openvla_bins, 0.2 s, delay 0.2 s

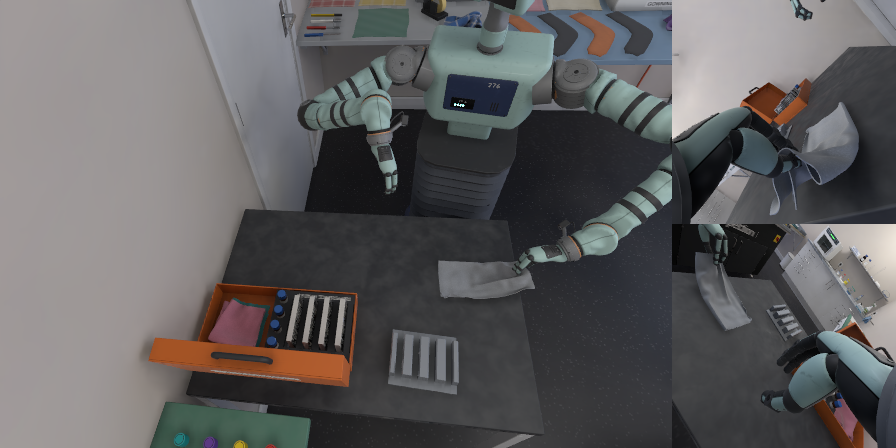R 141 -111 1046, 8 58 81, 16 79 -59, 36, tips 13 15 104, 18 64 105, 3 64 105. L 479 119 1020, -41 62 67, 88 9 46, 0, tips 13 -29 105, 17 -40 105, 3 -36 104. Base. Camera 1010, -8 -59 -80

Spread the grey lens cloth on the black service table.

128 128 128 128 128 128 113 128 128 128 128 128 128 128 128 128 124 123 122 132 127 107 0 128 128 128 128 128 128 128 128 128 128 128 128
